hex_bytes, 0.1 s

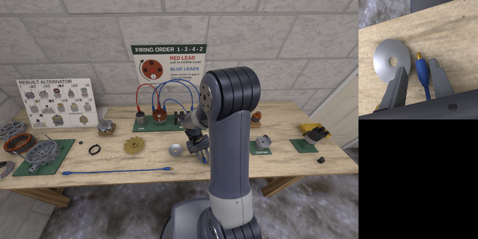R 131 630 330, 38 85 -36, -92 32 -20, 32. Base. Head -2 46. Camera 663, 0 72 69, 100 0 0

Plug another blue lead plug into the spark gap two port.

7EC80881B800800800B49800800800800800
